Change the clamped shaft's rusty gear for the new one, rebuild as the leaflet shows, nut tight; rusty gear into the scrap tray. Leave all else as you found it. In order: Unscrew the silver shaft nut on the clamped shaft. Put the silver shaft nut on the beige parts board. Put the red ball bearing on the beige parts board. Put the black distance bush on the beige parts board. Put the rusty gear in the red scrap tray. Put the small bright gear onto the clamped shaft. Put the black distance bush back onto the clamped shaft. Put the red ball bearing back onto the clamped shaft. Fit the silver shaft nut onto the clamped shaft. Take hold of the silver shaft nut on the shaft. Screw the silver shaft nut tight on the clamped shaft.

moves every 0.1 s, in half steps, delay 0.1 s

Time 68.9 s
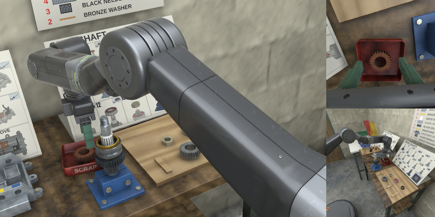C530 R444637458500600500535500406068e490553382

R599472510
R603482506
R603490501
R603496497
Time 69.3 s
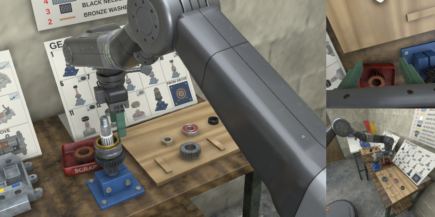C530 R466632460500600500535500406068e502538384

R603502492
R602508491
R602512486
R599518481
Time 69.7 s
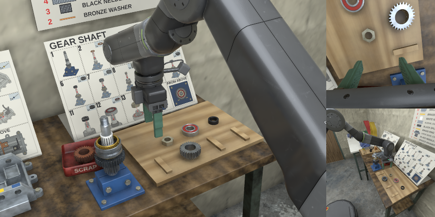C530 R491634458500600500535500406068e516525384

R589522479
R573526479
R550526482
R522520490
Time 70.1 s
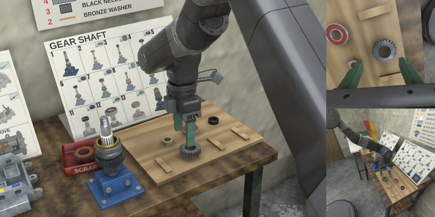C530 R507639455500600500535500406068e522522385

R504512495
hold
R501500497
hold
hold
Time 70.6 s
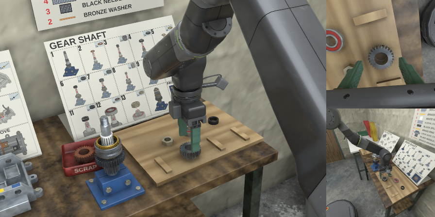C530 R508642454500600500535500406068e523522385

R504514498
R505528497
R504530498
R502522499
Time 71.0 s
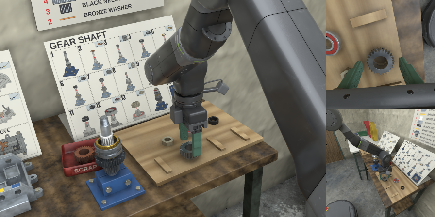C530 R509646454500600500535500406068e523524387

R502512499
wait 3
R499498498500500500460
R499498498500500500460
R501498497500500500460
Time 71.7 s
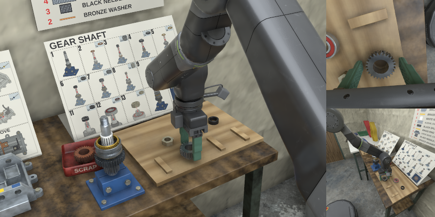C530 R509649454500600500535500406068e522526388

R501498497
R501498497500500500460
R501498497500500500490
R499482498500500500490
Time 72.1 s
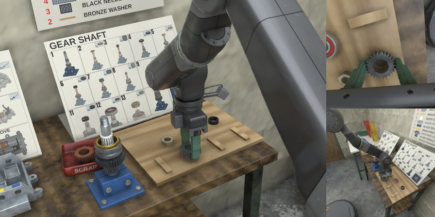C530 R509649454500600500535500406053e522526388

R499452498500500500490
R490424494
R475410484
R460408476
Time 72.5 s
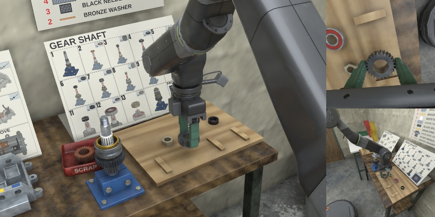C530 R507637453500600500534500406053e523521384

R450414470
R443418467
R441422466
R438424465
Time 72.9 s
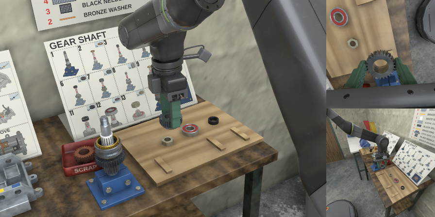C530 R496618447500600500535500406053e522511374

R434428463
R432432459
R430436458
R427444458
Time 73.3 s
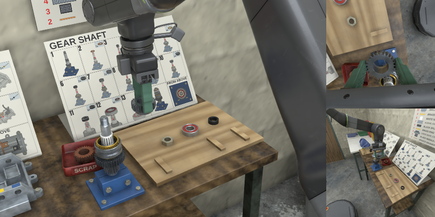C530 R481603438500600500535500406053e518505364

R424454457
R433476461
R447500469
R467514481
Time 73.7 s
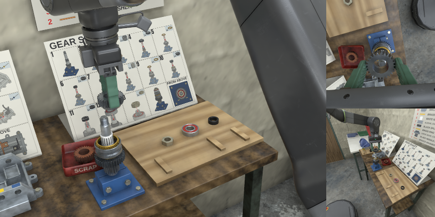C530 R465596430501600500535500406053e513503357

R486514491
R498508496501500502500
hold
hold
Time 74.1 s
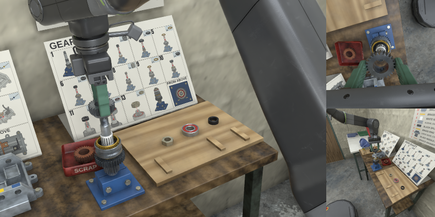C530 R462599428500600500535500406053e510505357

hold
R504516498
R504534498
R502544499
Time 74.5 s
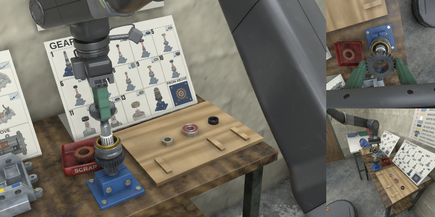C530 R462602428500600500535500406053e510505357

R502544499
R502538499
R504530498
R504526498
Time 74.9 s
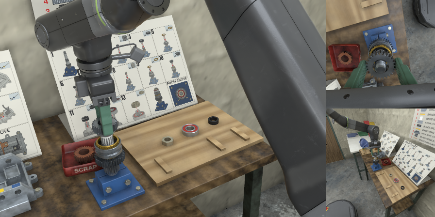C530 R462612428500600500535500406053e507509360

R502524499
R502524499
R502522499
hold
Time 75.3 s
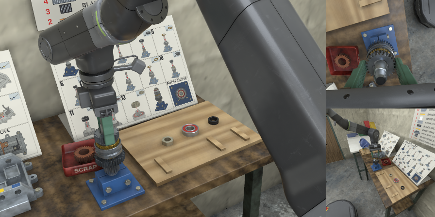C530 R462618428500600500535500406053e506510361

R502500499
hold
hold
R502502499500500500511
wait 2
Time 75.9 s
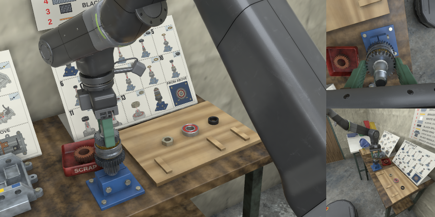C530 R462618428500600500535500406053e505511362

hold
hold
hold
R501482497
R502454499
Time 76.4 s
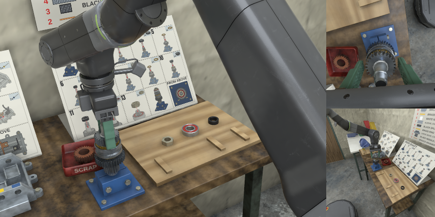C530 R462619428500600500535500406064e505511362

R504428498
R504416498
R513430511
R531460529
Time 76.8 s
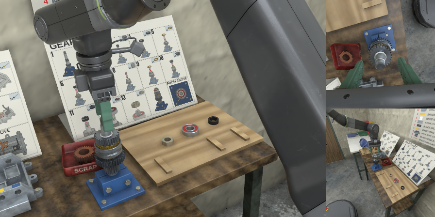C530 R462605428500600500535500406064e509506358

R552490549
R566512564
R576526573
R577532572
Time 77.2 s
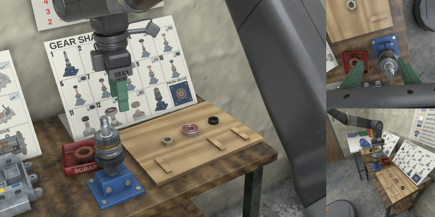C530 R472601438500600500535500406064e514507363

R577538570
R574542569
R572546570
R571548568
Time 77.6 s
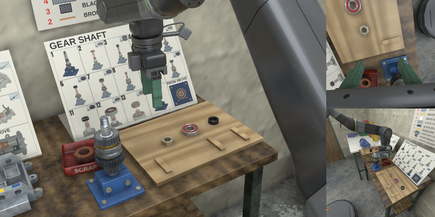C530 R489610455500600500535500406064e519514375

R570550567
R570550567
R570552567
R569552565
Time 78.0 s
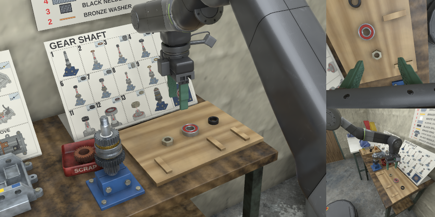C530 R504621470500600499535499406064e524525388

R568554563
R566556564
R562556560
R552556549
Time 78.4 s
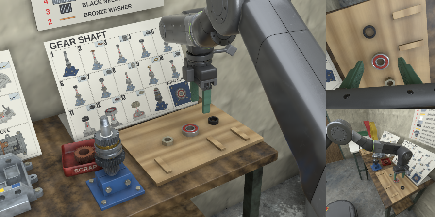C530 R520634485500600499535499406064e530540400

R536546533
R517528514
R503512501
hold
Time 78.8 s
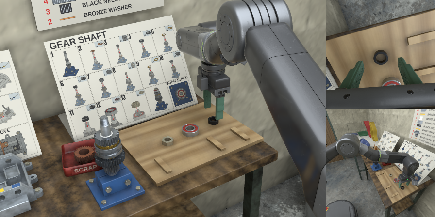C530 R528644493500600499535500406064e534553407

hold
hold
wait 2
R497498495
hold
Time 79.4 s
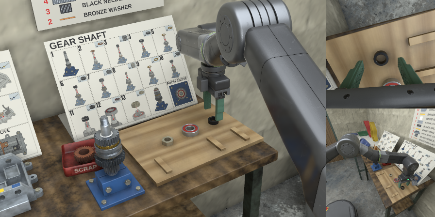C530 R528645493500600500535500406064e534553407

R498496496
hold
R499498498
R499502498
R501514497
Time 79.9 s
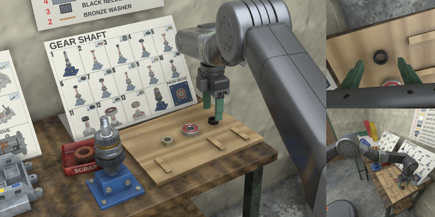C530 R528645493500600500535500406064e534553406

R504526498
R504528498
R501522497
R498512496
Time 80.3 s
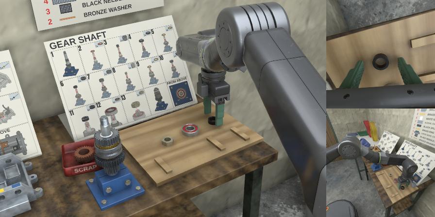C530 R528650493500600500535500406064e534556407

hold
hold
hold
R501496497500500500460
R501496497500500500460
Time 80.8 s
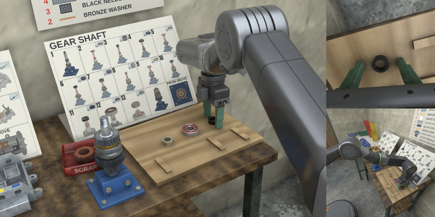C530 R528651493500600500535500406064e534557408

R499498498500500500460
hold
R501498497500500500460
R501496497502500499469
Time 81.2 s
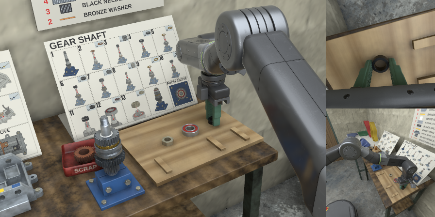C530 R528651493500600500535500406031e534557408

hold
hold
R498482496
R498452496
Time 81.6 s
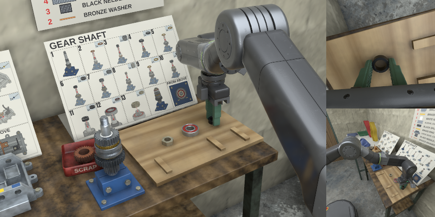C530 R528651493500600500535500406030e534556408

R489430488
R476424472
R458428457
R448432446
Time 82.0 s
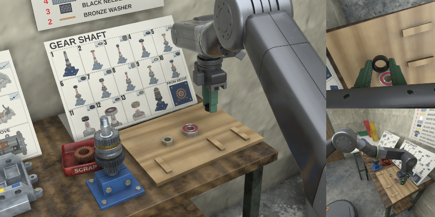C530 R524637489500600501535500406030e533546404

R441436441498500501500
R439440438
R438446436
R435448435
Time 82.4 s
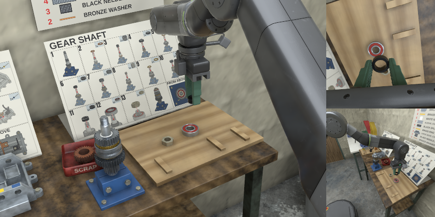C530 R511623476500600500535500406030e528530393

R435450435
R435450435
R434454433
R434456433
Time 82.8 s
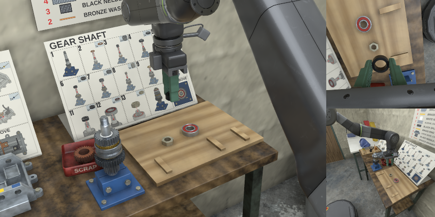C530 R496612462500600500535500406030e522518382

R434458433
R433462431
R432466430
R431468428
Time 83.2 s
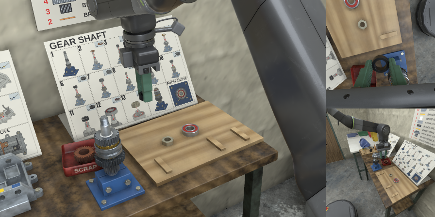C530 R481604447500600500535500406030e517510370

R432476430
R433484431
R443496440
R458510457
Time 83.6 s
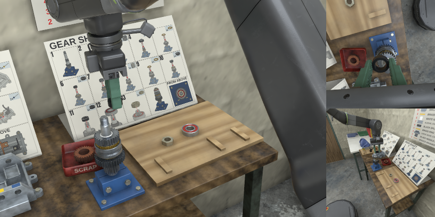C530 R466599432500600500535500406030e512506360

R478514476
hold
hold
hold
